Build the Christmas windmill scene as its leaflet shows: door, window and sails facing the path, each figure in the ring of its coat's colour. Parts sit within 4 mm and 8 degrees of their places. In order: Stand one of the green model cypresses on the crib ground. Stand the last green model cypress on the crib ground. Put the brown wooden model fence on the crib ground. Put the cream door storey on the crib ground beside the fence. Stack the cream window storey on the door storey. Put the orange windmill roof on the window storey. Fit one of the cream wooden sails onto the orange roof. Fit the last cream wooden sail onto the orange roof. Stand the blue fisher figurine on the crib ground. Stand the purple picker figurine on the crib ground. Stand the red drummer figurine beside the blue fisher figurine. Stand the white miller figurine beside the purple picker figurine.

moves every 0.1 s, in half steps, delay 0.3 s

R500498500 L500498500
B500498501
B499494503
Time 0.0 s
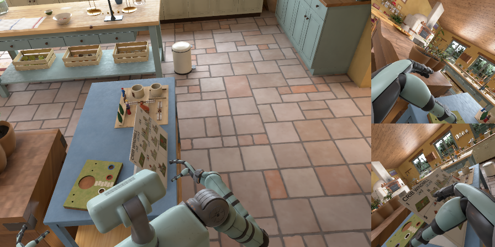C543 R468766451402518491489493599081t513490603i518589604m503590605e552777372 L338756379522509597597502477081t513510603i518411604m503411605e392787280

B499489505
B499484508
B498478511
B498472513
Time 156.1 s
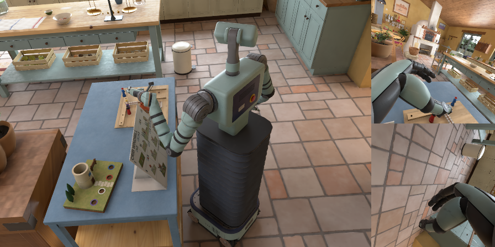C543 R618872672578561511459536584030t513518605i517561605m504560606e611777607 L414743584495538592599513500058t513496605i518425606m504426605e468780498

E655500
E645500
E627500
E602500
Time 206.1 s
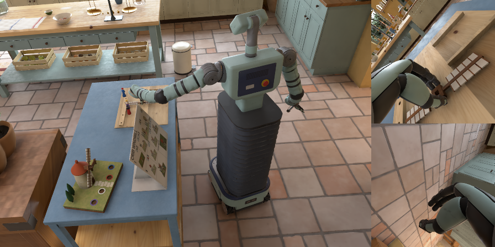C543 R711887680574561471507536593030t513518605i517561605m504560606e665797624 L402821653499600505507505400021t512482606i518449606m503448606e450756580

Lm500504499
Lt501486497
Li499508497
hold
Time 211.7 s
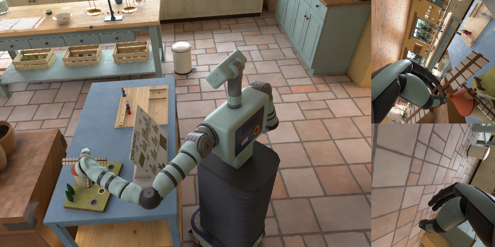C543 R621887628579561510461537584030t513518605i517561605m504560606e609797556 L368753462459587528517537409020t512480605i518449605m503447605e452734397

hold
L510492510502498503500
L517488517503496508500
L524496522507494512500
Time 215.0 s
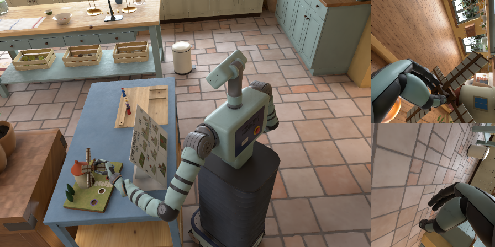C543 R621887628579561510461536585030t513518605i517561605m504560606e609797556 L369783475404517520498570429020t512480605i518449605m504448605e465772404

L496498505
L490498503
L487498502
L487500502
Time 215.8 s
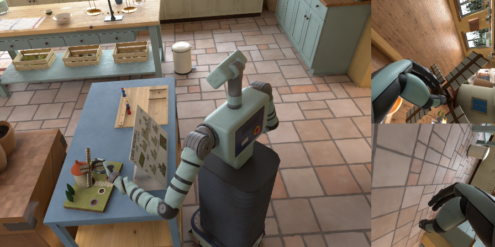C543 R621887628579561510461536585030t513518605i517561605m504560606e609797556 L365783477403517516501573432020t512480605i518449605m504448605e464776409

hold
hold
hold
L497498500
L491500502
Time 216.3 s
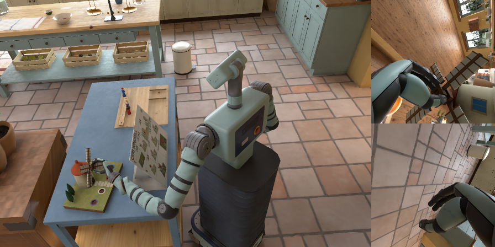C543 R621887628579561510461536585030t513518605i517561605m504560606e609797556 L365783477403517516501573432019t513480605i518449605m504448605e464776409

L490500503
L491498502
L496498501
hold
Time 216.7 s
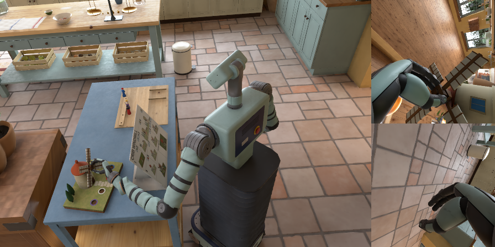C543 R621887628579561510461536585030t513518605i517561605m504560606e609797556 L364784477403517516501573432019t513480605i518449605m504448605e463776410

hold
Lt501490498i499506499m500503499
Lt500497500i500502500m500501500
Lt500501500i500499500m500499500
Lt500501500m500499500
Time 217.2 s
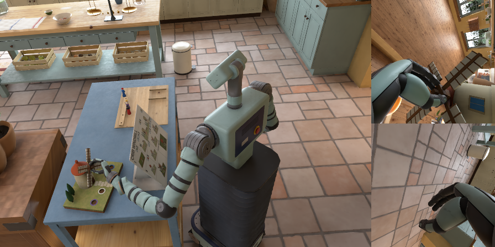C543 R621887628579561510461536585030t513518605i517561605m504560606e609797556 L363784477403517516501573432019t513480605i518449605m504448605e462776410

Lt500501500i500498500m500498500
Lt500502500i500497500m500497500
Lt500505500i500493500m500493500
Lt500509499i500487500m500488500
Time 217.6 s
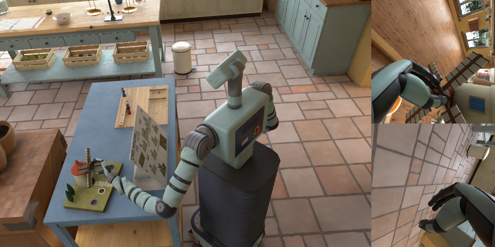C543 R621887628579561510461536585030t513518605i517561605m504560606e609797556 L363784477403517516501573432023t513482605i518447606m504447605e462776410

Lt500506499
Lt500502500
Lt500499500
hold
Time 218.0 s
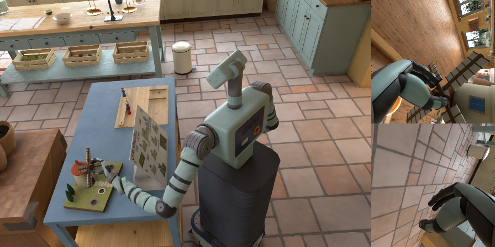C543 R621887628579561510461536585030t513518605i517561605m504560606e609797556 L363784477403517516501573432033t513486605i518441606m504440605e462776410

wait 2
L518494497
L538488494499502498500
L552478497499508496500
L556470501501514492500m500499500
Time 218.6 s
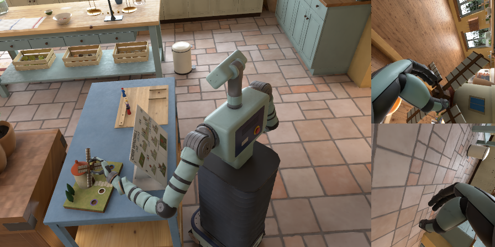C543 R621887628579561510461536585030t513518605i517561605m504560606e609797556 L363784477403517516501573432042t513488605i518433606m504433605e464776409

L543464511500524483500
L524460522497534472500t500501500
L510466530495538466500
L500474534494540468500
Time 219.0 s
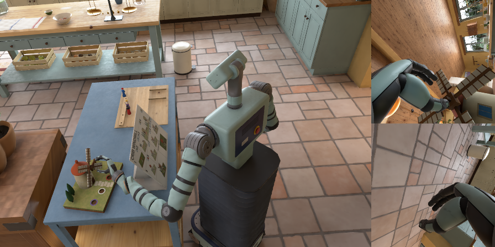C543 R621887628579561510461536585030t513518605i517561605m504560606e609797556 L373780477405521522501573432042t513488605i518433606m504433605e469774404

L493476538491538467500
L492480540488538467500i500499500
L490482540485536466500
L486484538480534465500
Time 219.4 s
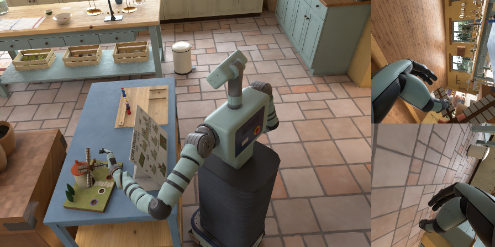C543 R621887627579561510461536585030t513518605i517561605m504560606e609797556 L377774484425545548497570429043t513489605i518433606m504433605e452739397

L484490539477530465500
L482496543476524463500
L480502547473518463500
L480506547471512467500m500499500
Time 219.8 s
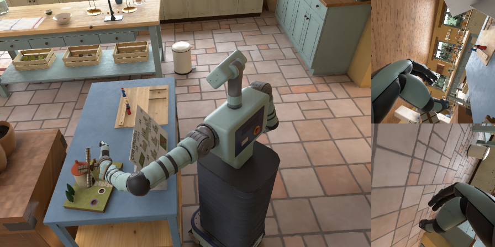C543 R621887628579561510461537585030t513518605i517561605m504560606e609797556 L375772493450565557494563423044t513489605i518433606m504433605e441722407

L485504541477506475500
L491502529483500483500
L498500514491498492500
L502496503
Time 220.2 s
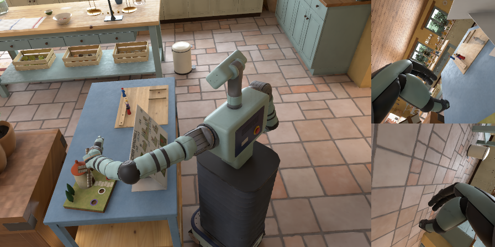C543 R621887628579561510461536585030t513518605i517561605m504560606e609797556 L371774502478585547497548412044t513489605i518432606m504432605e431722420

hold
L502496499
B500499500
B505493496
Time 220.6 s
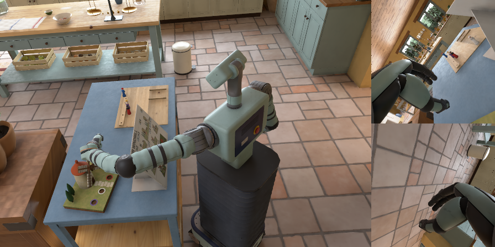C543 R621887628579561510461536585030t513518605i517561605m504560606e609797556 L370775506485590540501541409044t513489605i518432606m504432605e428722425

B512482490
B519471485
B526462480
B530455476
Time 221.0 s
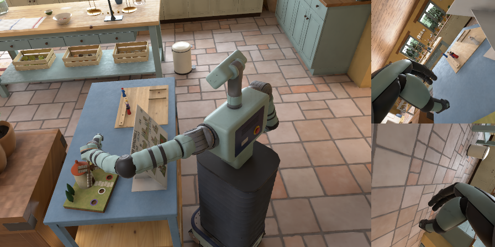C543 R622886628579561510461536585030t513518605i517561605m504560606e609797557 L370775507485590541500541409044t513489605i518432606m504432605e428722427

B530453475
B529456477
B525462480
B519471484
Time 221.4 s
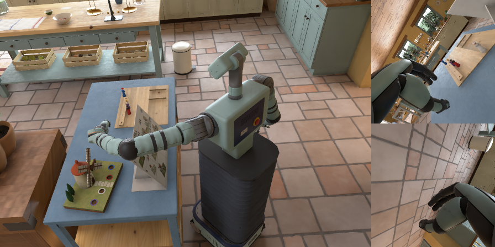C543 R636887646579561504467537587030t513518605i517561605m504560606e619797578 L376775543488590541494541409044t513489605i518432606m504432605e428722462

B511483490
B506493496
B509496497
B519493495
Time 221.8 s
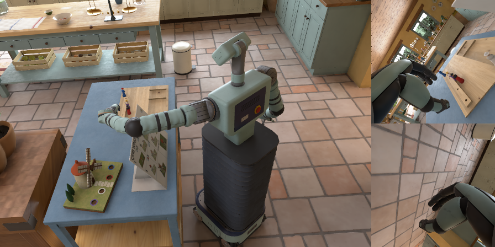C543 R647888658579561500472537589030t513518605i517561605m504560606e625797587 L382774570490590541489540409044t513489605i518432606m504432605e430722480

B531488491
B541484487
B549481485
B554478484
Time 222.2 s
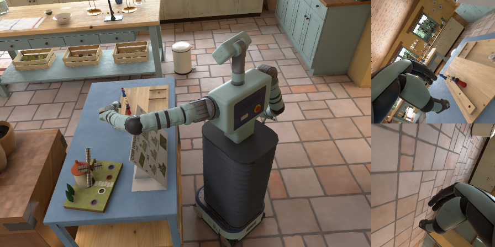C543 R648886662579561499474535590030t513518605i517561605m504560606e624797596 L381774577491590543487542410044t513489605i518432606m504432605e426722494

B556477483
B556477482
B554478483
B549481485
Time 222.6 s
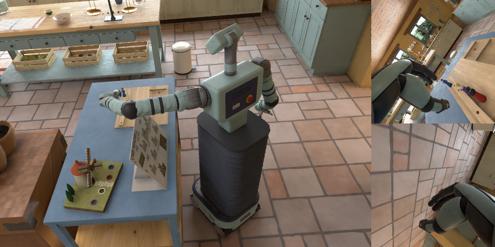C543 R647887682579561495478537590030t513518605i517561605m504560606e620797617 L376775612493590542483541410044t513489605i518432606m504432605e417722524

B542483487
B533487490
B522492493
B510496497
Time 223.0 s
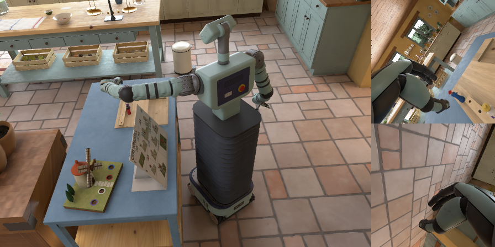C543 R647888701579561491483537591030t513518605i517561605m504560606e617797636 L373775644495590542479541411044t513489605i518432606m504432605e410722553

hold
hold
hold
hold
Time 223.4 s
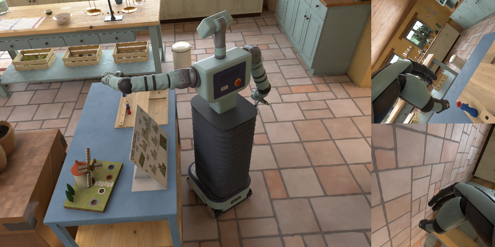C543 R647888708579561489484537592030t513518605i517561605m504560606e617797641 L372775656496590542477540411044t513489605i518432606m504432605e408721561

hold
hold
hold
hold
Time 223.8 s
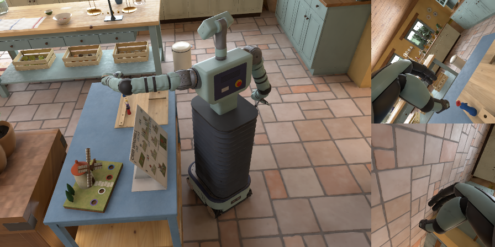C543 R647887707579561490484536592030t513518605i517561605m504560606e616797641 L372775655496590543477541412044t513489605i518432606m504432605e408722562

hold
L503504515498496499500
L504514534497490497500t500501500i500499500
L495524542495482496500
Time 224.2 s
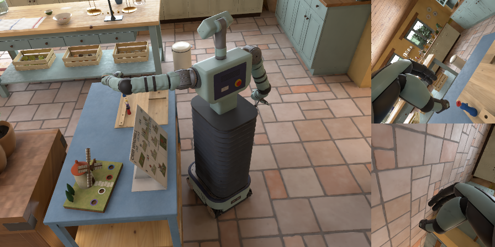C543 R647887707579561489484536592030t513518605i517561605m504560606e616797641 L372775655496590543477541412044t513489605i518432606m504432605e408722561

L481532543492474494500
L476536540492468494500
L478538534492466494500
L482538529493466492500
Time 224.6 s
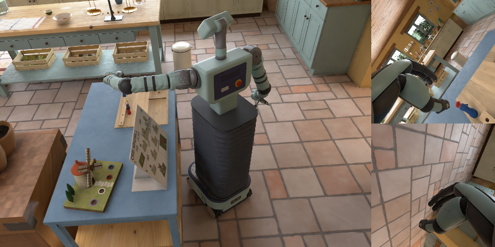C543 R647887707579561489484536592030t513518605i517561605m504560606e616797641 L372778661495591540485539409045t513489605i518432606m504432605e407724566

L486540527495464493500
L490542525495466493500
L496542525495470493500
L501536518497476497500
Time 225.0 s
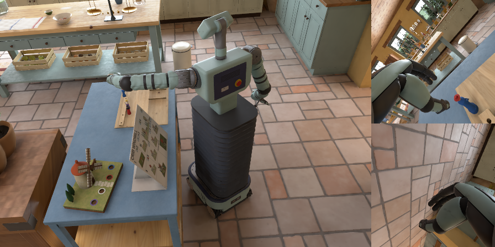C543 R647887707579561489484536592030t513518605i517561605m504560606e616797641 L367788669492594533510534406046t513490605i518432606m504432605e407726576

L506526512498484499500
L505514507
hold
hold
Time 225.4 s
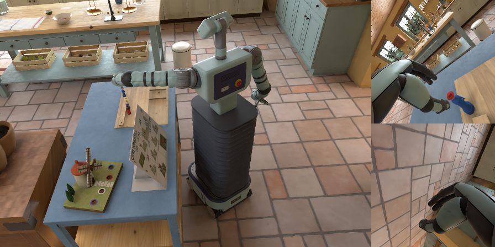C543 R647887707579561489484537592030t513518605i517561605m504560606e616797641 L365798674490595528532530410046t513490605i518432606m504432605e407726586

hold
L500512500
L500526503
L502536501
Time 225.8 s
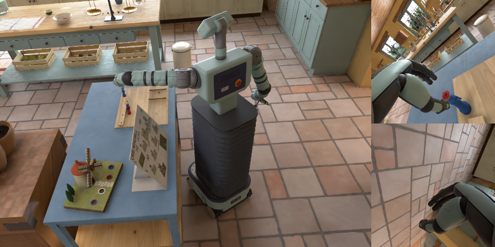C543 R647887707579561489484536592030t513518605i517561605m504560606e616797641 L365800675489596527535529411046t513490605i518432606m504432605e407726588

L500542500
L501536498
L503524497
L501510498
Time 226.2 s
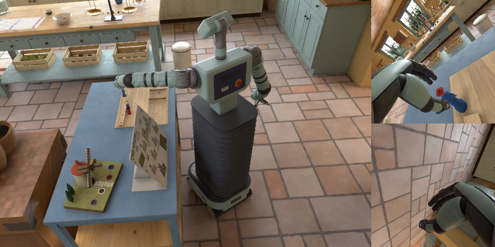C543 R647887707579561489484537592030t513518605i517561605m504560606e616797641 L365805676490596527535529411046t513490605i518432606m504432605e408732589

hold
hold
Lt500497500i500503500m500503500
Lt500495500i500505500m500505500
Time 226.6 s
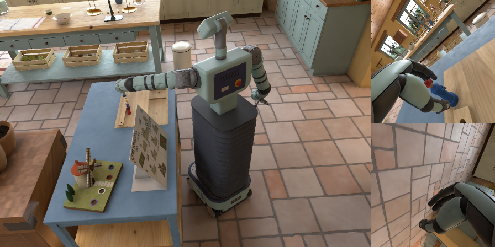C543 R647887707579561489484536592030t513518605i517561605m504560606e616797641 L365812676490596527535529411046t513490605i518432606m504432605e409738589

Lm500505500
Lt500495500i500506500m500505500
Lt500495500i500507500m500505500
Li500506500m500505500
Lt500495500i500507500m500505500
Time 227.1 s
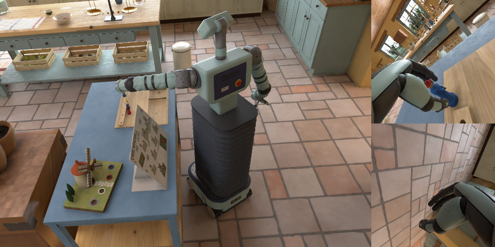C543 R647887707579561489484536592030t513518605i517561605m504560606e616797641 L365812676489596527535529411038t513486605i518435606m504436605e409738589

Lt500495500i500507500m500505500
Lt500495500i500507500m500505500
Lt499495500i500507500m500506500
Lt499495500i500507500m500506500
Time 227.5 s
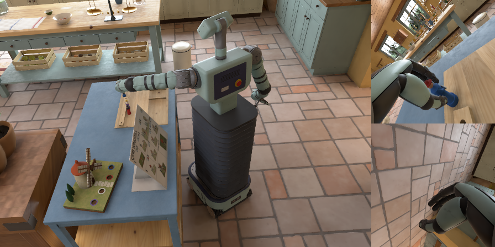C543 R647887707579561489484536592030t513518605i517561605m504560606e616797641 L365812676489596527535529411027t513482605i518443606m504441605e409738589

Lt500499500i500504500m500506500
Li500502499m500504500
Lt501493498i499506498m500501499
Lt501488497i499508497m500501498
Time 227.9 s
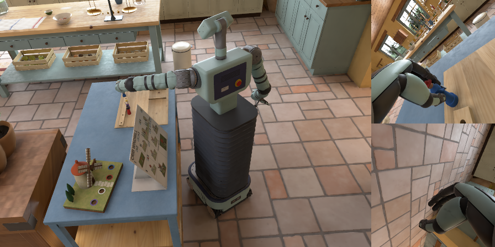C543 R647887707579561489484536592030t513518605i517561605m504560606e616797641 L365812676489596527535529411016t513477605i518449606m504448606e409738589

Lt501485496i499510497m500502498
hold
Lt501487497
hold
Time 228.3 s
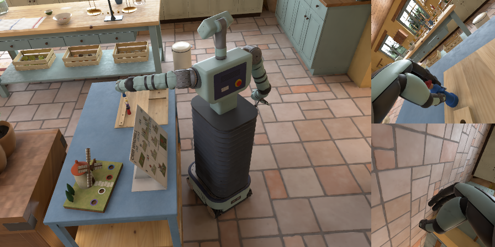C543 R647887707579561489484536592030t513518605i517561605m504560606e616797641 L365812676489596527535529411014t513477605i518451606m504449606e409738589

hold
L501480498
L503460497
L507434495500506500500
